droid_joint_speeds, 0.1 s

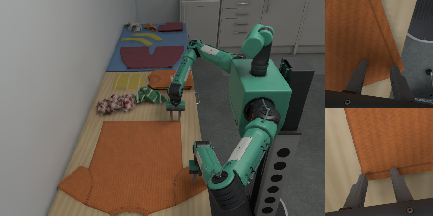R joints 88 58 -112 125 74 -71 161, 437 -258 816, 0 0 -100, 100 0 0, 39. L joints 92 61 -125 142 -118 69 -3, 323 250 814, 0 0 -100, -100 -1 0, 39. Torso joints 607. Base. Camera 451 1200 1896, 4 -82 -57, -100 -3 -3

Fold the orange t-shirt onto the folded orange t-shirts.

[-0.06, -0.03, -0.01, -0.06, -0.04, 0.04, -0.01, 0.65, -0.07, -0.03, -0.01, -0.04, -0.07, -0.03, 0.02, 0.65, -0.001, 0.000, 0.000, 0.00]
